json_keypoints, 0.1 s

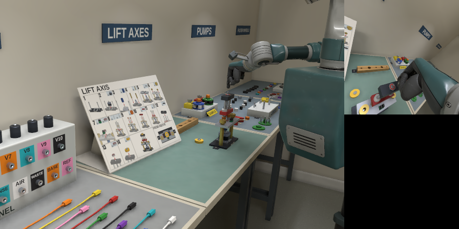R 577 -181 244, 33 -1 -94, 90 -30 32, 0, tips 24 45 84, 17 51 125, 6 44 75, -10 40 71, -23 39 61. Base. Camera -406 837 504, 77 -57 -27, -58 -81 5
{"arm": {"points": [537.8, -179.5, 357.3, 568.5, -177.9, 240.9, 586.5, -184.0, 247.3], "thumb": [23.8, 45.1, 83.9], "index": [17.0, 50.6, 125.4], "middle": [5.9, 43.8, 75.5], "ring": [-10.1, 39.6, 71.3], "little": [-22.6, 38.5, 61.4]}, "base": [0.0, 0.0, 0.000]}

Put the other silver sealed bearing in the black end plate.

{"arm": {"points": [538.3, -179.9, 353.7, 569.0, -178.3, 237.3, 586.9, -184.4, 243.6], "thumb": [20.8, 44.1, 80.9], "index": [16.8, 48.4, 124.6], "middle": [5.9, 43.4, 73.8], "ring": [-10.3, 40.1, 66.9], "little": [-22.4, 38.9, 60.4]}, "base": [0.0, 0.1, 0.000]}
